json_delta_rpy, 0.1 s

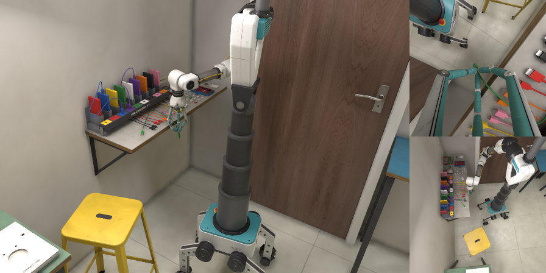R 380 -165 784, 0 0 -100, 98 -20 0, 5, tips 0 -8 199, 8 5 199, -8 5 199. Base. Camera -278 1327 1737, 27 -81 -52, -94 -34 4

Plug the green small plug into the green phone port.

{"arm": {"grip": 0.00, "thumb": {"thumb_x": 0.0, "thumb_y": 1.8, "thumb_z": 0.0}, "index": {"index_x": -1.4, "index_y": -0.8, "index_z": 0.0}, "middle": {"middle_x": 1.4, "middle_y": -0.8, "middle_z": 0.0}}}
